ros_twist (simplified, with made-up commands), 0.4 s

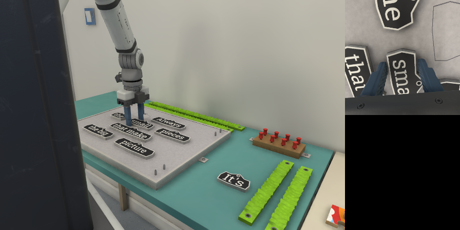R 383 -409 832, 1 0 -100, 20 -98 0, 47. Base. Camera -386 -16 1183, 75 -55 -36, -59 -80 0

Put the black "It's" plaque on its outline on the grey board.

twist: {linear: {x: -0.004, y: 0.000, z: 0.024}, angular: {x: 0.00, y: 0.00, z: 0.00}}
gripper: {position: 0.055}
cmd_vel: {linear: {x: 0.000, y: 0.000}, angular: {z: 0.000}}
